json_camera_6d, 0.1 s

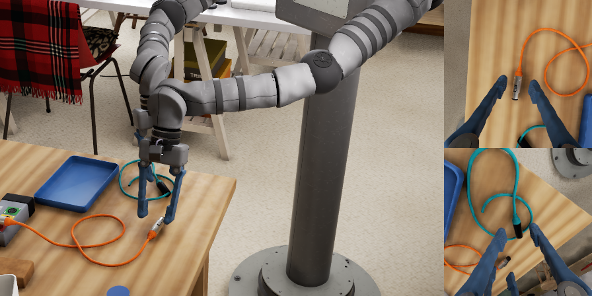R -146 58 1642, 7 95 31, 90 -20 40, 47. L -144 143 1494, -14 97 21, -95 -19 26, 45. Camera 1689, 4 -86 -51
{"right": {"position": [-0.146, 0.058, 1.642], "rotation": [-0.440, -0.250, 0.862, 0.895, -0.199, 0.399], "gripper": 0.047}, "left": {"position": [-0.144, 0.143, 1.494], "rotation": [-0.292, 0.162, -0.942, -0.946, -0.192, 0.260], "gripper": 0.045}}

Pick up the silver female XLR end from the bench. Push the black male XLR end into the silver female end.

{"right": {"position": [-0.147, 0.082, 1.652], "rotation": [-0.429, -0.252, 0.867, 0.901, -0.192, 0.390], "gripper": 0.031}, "left": {"position": [-0.148, 0.168, 1.503], "rotation": [-0.292, 0.161, -0.943, -0.946, -0.193, 0.260], "gripper": 0.031}}
